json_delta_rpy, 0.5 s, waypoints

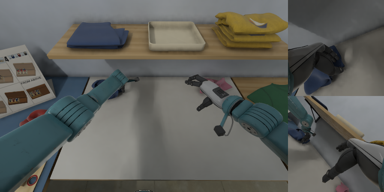R 477 -200 202, 52 24 -82, 74 35 57, 96, tips 16 -13 123, 21 106 124, 4 107 125. L 684 135 24, 11 -7 -99, -88 -47 -7, 29, tips 15 -25 125, 21 -69 126, 5 -69 125. Base. Head 0 50. Camera 130 0 605, 65 0 -76, 0 -100 0

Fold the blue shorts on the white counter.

{"right": {"position": {"x": 0.8, "y": 0.2, "z": 0.0}, "rotation": {"roll": -0.1, "pitch": 0.2, "yaw": -0.5}, "thumb": {"thumb_x": 0.6, "thumb_y": 0.1, "thumb_z": 0.5}, "index": {"index_x": 0.0, "index_y": -0.1, "index_z": 0.0}, "middle": {"middle_x": 0.1, "middle_y": -0.2, "middle_z": 0.0}}, "left": {"position": {"x": 0.0, "y": 0.0, "z": -6.0}, "rotation": {"roll": 0.0, "pitch": -0.1, "yaw": 0.0}, "thumb": {"thumb_x": 0.1, "thumb_y": -0.2, "thumb_z": -0.2}, "index": {"index_x": 0.0, "index_y": 0.4, "index_z": -0.7}, "middle": {"middle_x": 0.0, "middle_y": -0.2, "middle_z": 0.1}}, "base": {"forward": -0.2, "left": 0.2, "turn_left": 0.0}, "head": {"pan": 0.0, "tilt": -0.1}}
